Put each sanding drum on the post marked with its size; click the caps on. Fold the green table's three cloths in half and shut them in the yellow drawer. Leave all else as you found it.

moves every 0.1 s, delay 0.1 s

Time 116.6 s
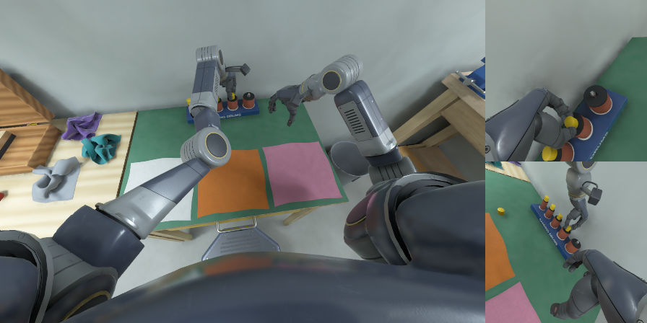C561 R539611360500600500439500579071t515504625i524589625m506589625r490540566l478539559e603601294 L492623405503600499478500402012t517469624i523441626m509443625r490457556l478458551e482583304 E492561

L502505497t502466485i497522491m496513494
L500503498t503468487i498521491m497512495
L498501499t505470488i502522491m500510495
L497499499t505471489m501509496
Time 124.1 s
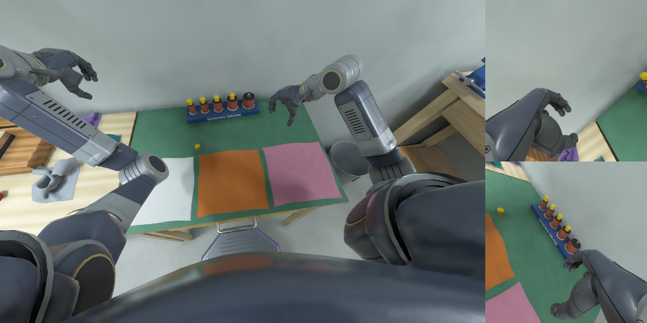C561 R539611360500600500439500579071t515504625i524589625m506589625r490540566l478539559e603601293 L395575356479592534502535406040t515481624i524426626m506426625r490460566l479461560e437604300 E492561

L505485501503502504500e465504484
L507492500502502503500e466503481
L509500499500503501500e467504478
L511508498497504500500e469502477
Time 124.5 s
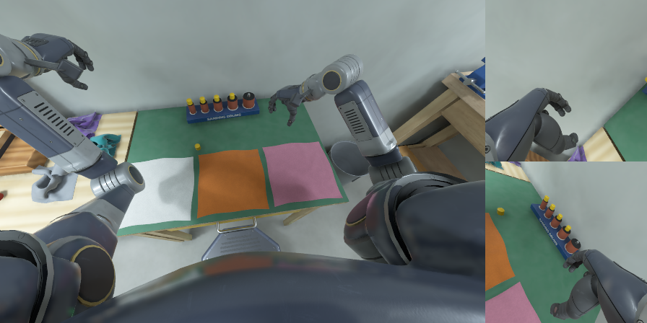C561 R539611360500600500439500579071t515504625i524589625m506589625r490540566l478539559e603600293 L398570357475589538497538408040t515481624i524426626m506426625r490460566l479461560e421605293 E492561

L512515496495504499500e471502475
L512520494494503498500e473502474
L511525493493503496500e475501474
L510529491492502495500e478501474
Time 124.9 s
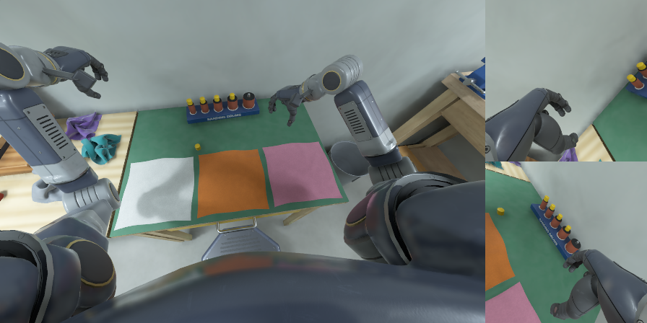C561 R539611360500600500439500579071t515504625i524589625m506589625r490540566l478539559e603601293 L403578355478592532493531405040t515481624i524426626m506426625r490460566l479461560e408606282 E492561

L510531489491502494500e481500474
L510531487491501494500e484500475
L509531486490500493500e487500477
L509530485490500493500e489499479
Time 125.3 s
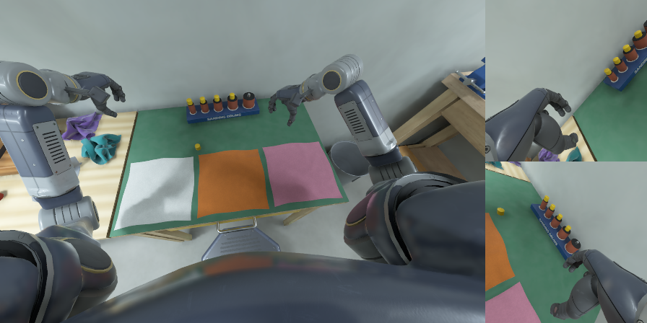C561 R539611360500600500439500579071t515504625i524589625m506589625r490540566l478539559e603600294 L408592350486597519493518402040t515481624i524426626m506426625r490460566l479461560e399607270 E492561

L508527485491500494500e490499480
L507523486493500494500e492500483
L505519488494499495500e494500486
L504516489494499496500e496499490
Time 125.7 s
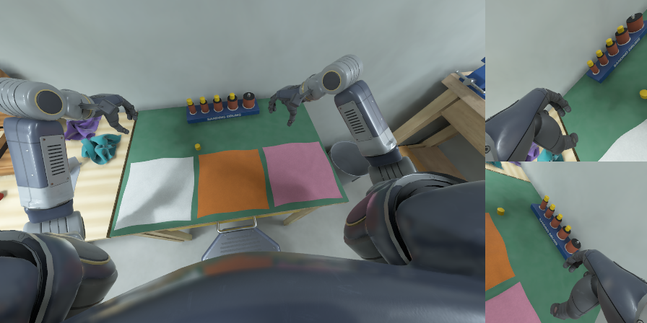C561 R539611360500600500439500579071t515504625i524589625m506589625r490540566l478539559e603600294 L412604344496600506495506400040t515481624i524426626m506426625r490460566l479461560e395607261 E492561

L504512491495499496500e497499493
L503507494e498499496
hold
hold
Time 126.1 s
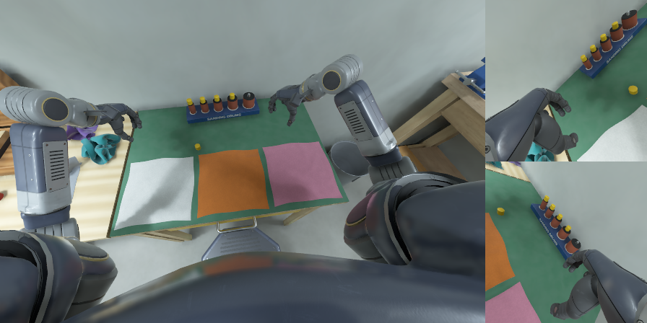C561 R539611360500600500439500579071t515504625i524589625m506589625r490540566l478539559e603600294 L413609341500600500496500400040t515481624i524426626m506426625r490460566l479461560e394607257 E492561

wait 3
L501500499
hold
hold
R499500499i500499500m500499500
R493500498t500509500i500491500m500491500
R485501496t500511500i500488500m500488500
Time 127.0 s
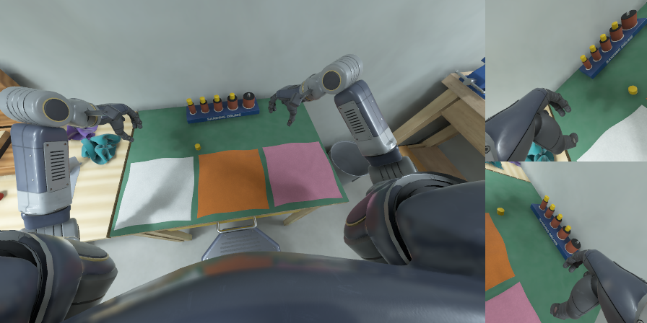C561 R539611360500600500439500579070t515504625i524589625m506589625r490540566l478539559e603600294 L413609341500600500496500400040t515481624i524426626m506426625r490460566l479461560e394607257 E492561

R475502495t500511500i500488500m500488500
R467503495500499500500t500509500i500495500m500495500
R462504494t500503500i500496500m500497500e485496518
R459504493500499500500t500503500
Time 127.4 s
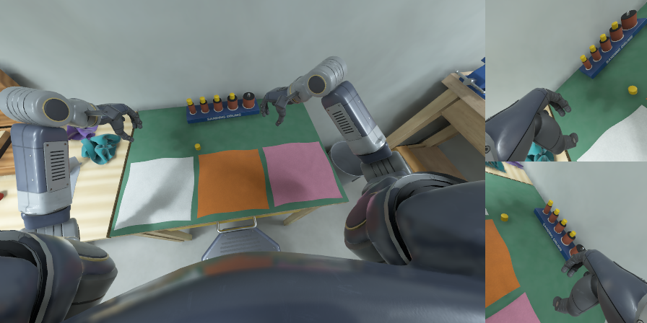C561 R529612359500600500439500579045t515516625i524576626m506576625r490540566l478539559e598601298 L413609341500600500496500400040t515481624i524426626m506426625r490460566l479461560e394607257 E492561

R457504492i499497500m500497500
R456504492t500508499i499495499m500495499r500500498l501500499
R457504493500499500500t500501500i499500500m501500500r500500501l501500500
R458505493i500501500m500502500r500500501e474495519
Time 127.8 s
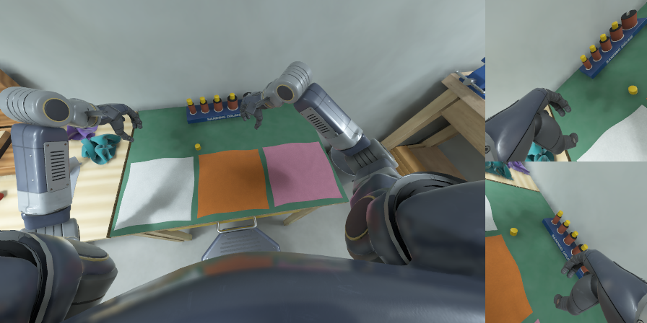C561 R510614356500600499438501578038t515520625i523573625m506573625r490540565l478539559e589599307 L413609341500600500496500400040t515481624i524426626m506426625r490460566l479461560e394607257 E492561

R458505493l500500501e473494518
R457504493501499500500e470495516
R457504493e467495514
R458504493e467496512
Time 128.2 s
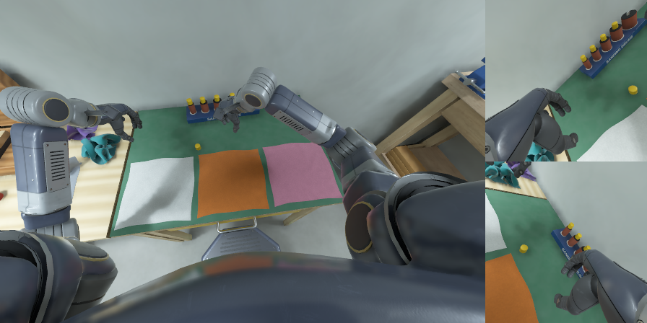C561 R491617354501600499437501578040t515520625i523574625m506575625r490540566l479539560e577597315 L413609341500600500496500400040t515481624i524426626m506426625r490460566l479461560e394607257 E492561

R459506493e467496510
R459508493500499501500e468496508
R462514493
R466521493
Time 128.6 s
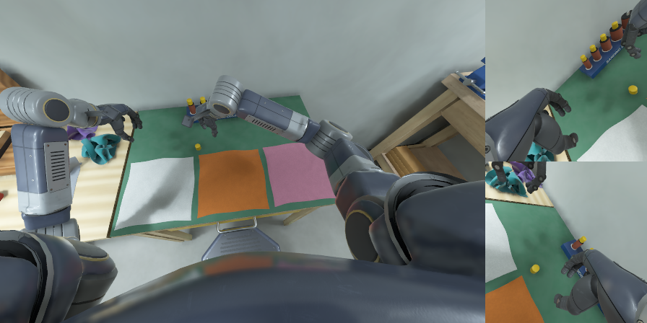C561 R472620351501600499436501577040t515520625i523574625m506575625r490540566l479539560e562595320 L413609341500600500496500400040t515481624i524426626m506426625r490460566l479461560e394607257 E492561

R471527494
R478530496
R488530497
R496528498e499509494
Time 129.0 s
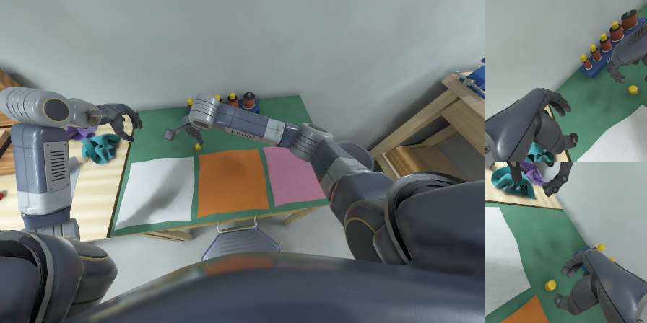C561 R458631349501600499436501577040t515520625i523574625m506575625r490540566l479539560e552598319 L414609341500600500496500400040t515481624i524426626m506426625r490460566l479461560e394607257 E492561

R500522499
R502515500
R502508499
hold
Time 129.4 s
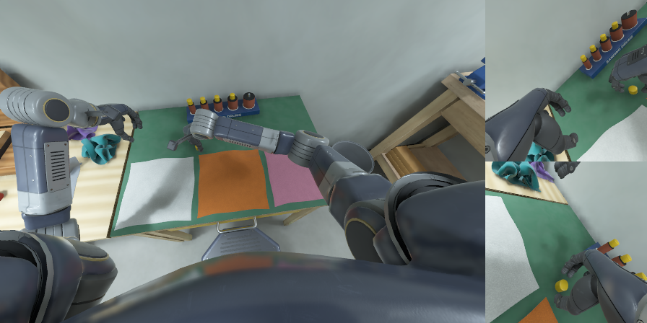C561 R457642349500600499436501577040t515520625i523574625m506575625r490540566l479539560e551601317 L414609341500600500496500400040t515481624i524426626m506426625r490460566l479461560e394607257 E492561

hold
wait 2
R502499500
hold
hold
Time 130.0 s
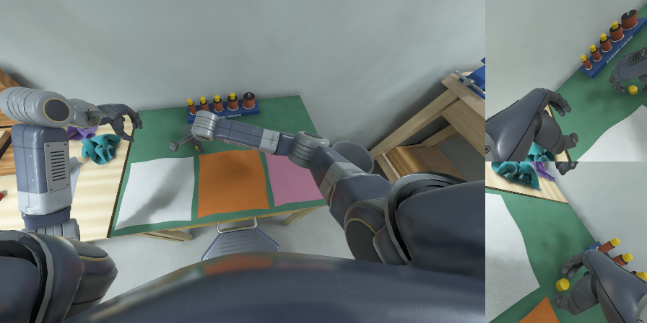C561 R457642349500600499436501577040t515520625i523574625m506575625r490540566l479539560e552602316 L414609341500600500496500400040t515481624i524426626m506426625r490460566l479461560e394607257 E492561

hold
Rt500506500i500495500m500495500
hold
Rt500506500i500495500m500495500
Rt500505500i500495500m500495500
Rt500505500i500495500m500495500
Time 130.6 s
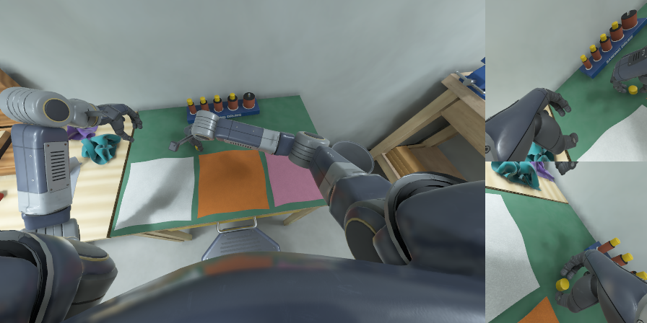C561 R457642349500600499436501577030t515525625i523569625m506570625r490540566l479539560e552602316 L414609341500600500496500400040t515481624i524426626m506426625r490460566l479461560e394607257 E492561

Rt500505500i500495500m500495500
Rt499505500i500495500m500495500
Rt499505500i500495500m500495500
Rt500500499i500495500m500495500
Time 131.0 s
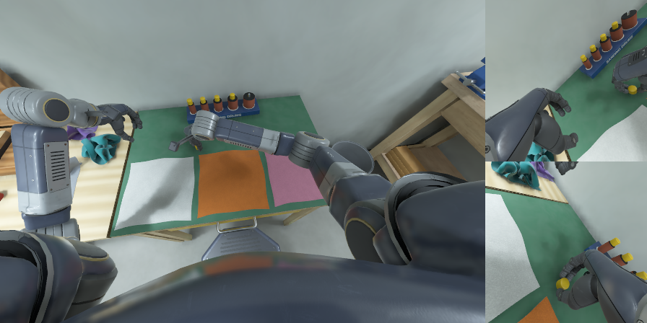C561 R457642349500600499436501577019t515531625i523563626m506564625r490540566l479539560e552602317 L414609341500600500496500400040t515481624i524426626m506426625r490460566l479461560e394607257 E492561

Rt501508498i500497499m500497499r500500499l500500499
Rt502516495i499495498m500495497r500500497l500500497
Rt502523492i499493497m500493496l501500497
Ri498492497m499491496r500500497
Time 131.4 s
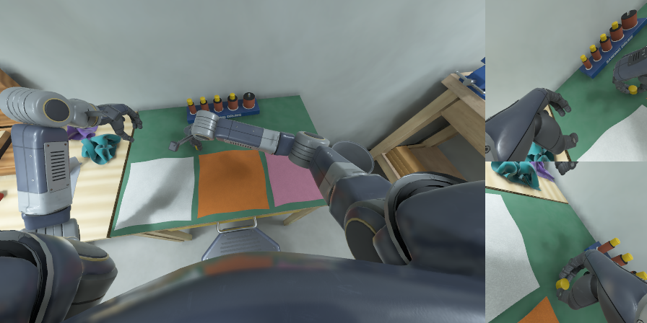C561 R457642349500600499436501577016t515532625i524561625m506563626r490540565l479539559e552602317 L414609341500600500496500400040t515481624i524426626m506426625r490460566l479461560e394607257 E492561

Rt502519493i498490496m499489495r500500497l501501498
Rl500500498
Rt502518494r500500497l500500498
Rm500490496r500500497l500500498
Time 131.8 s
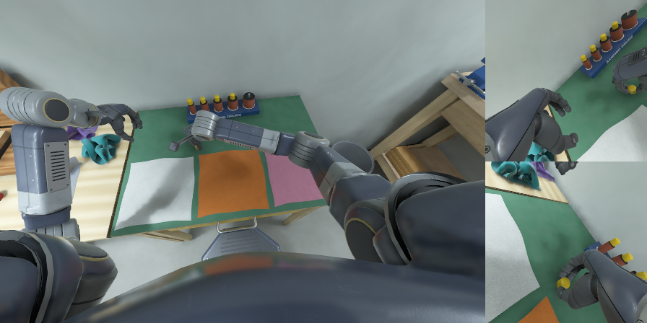C561 R457642349500600499436501577014t515534624i524561625m506563625r490540561l479540555e552602316 L414609341500600500496500400040t515481624i524426626m506426625r490460566l479461560e394607257 E492561

R502495500
R504489502t502519493r500501497l500501498
R506480505
R508472507
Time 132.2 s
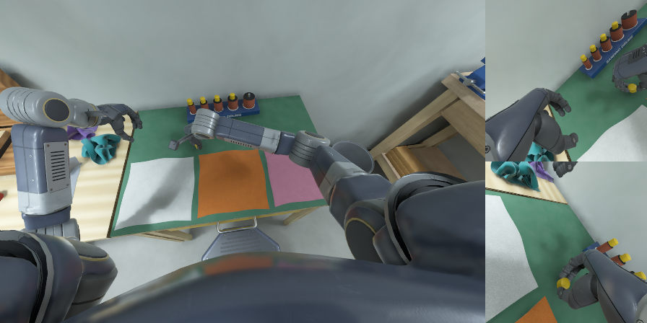C561 R458640349500600499436501577014t515533624i524561625m506562625r490540558l479540553e552601317 L414609341500600500496500400040t515481624i524426626m506426625r490460566l479461560e394607257 E492561

R510466508r499501499l500501499e504484510
R511461510e504480512
R512460511
R513462512r500502499
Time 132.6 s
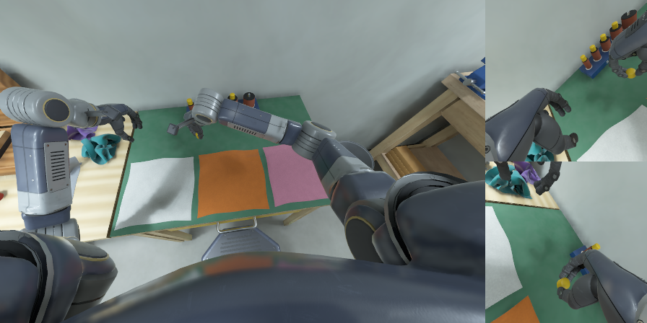C561 R462626354500600500436500577014t515533624i524561625m506562625r490541557l478541552e554595321 L414609341500600500496500400040t515481624i524426626m506426625r490460566l479461560e394607257 E492561

R516468516500501500500
R520477520500504500500
R525486524500506500500
R528494528500507500500e515493502
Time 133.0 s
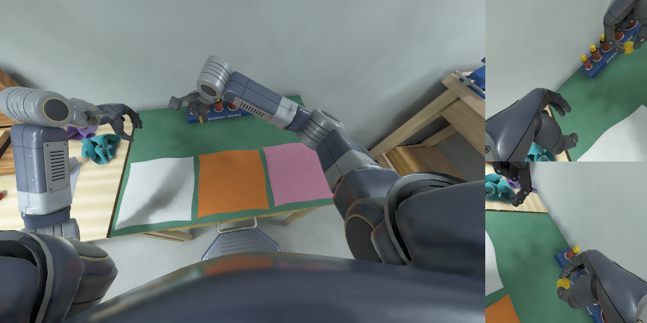C561 R468612361500600500438500579014t515533624i524561625m506562625r490543556l478541551e557588324 L414609341500600500496500400040t515481624i524426626m506426625r490460566l479461560e394607257 E492561

R530498531500508500500
R531499532501508500500
R531499531501508500500
R531499531500508500500
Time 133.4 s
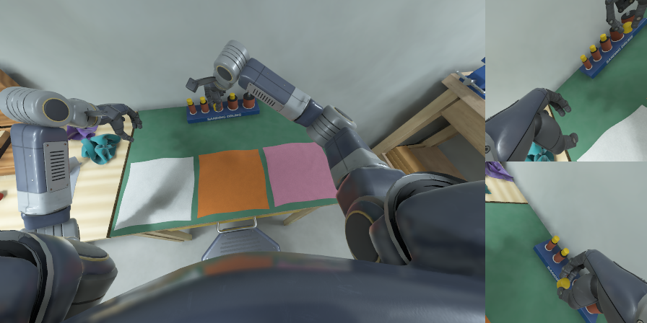C561 R481610374500600500447500585014t515533624i524561625m506562625r490543556l478541551e563587324 L413609341500600500496500400040t515481624i524426626m506426625r490460566l479461560e394607257 E492561

R531499531500508500500
R531499531501508500500
R531499531501508500500
R531499531500508500500e506491502
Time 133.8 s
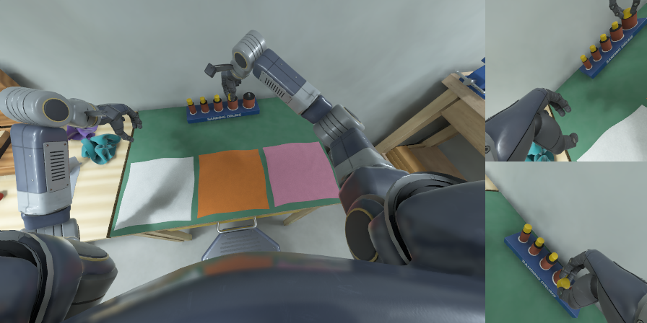C561 R494610388500600500458500591014t515533624i524561625m506562625r490543556l478541551e567586324 L413609341500600500496500400040t515481624i524426626m506426625r490460566l479461560e394607257 E492561

R530499531500508500500e504489503
R530500530501508500500
R524505524501506500500
R515513514500504500500
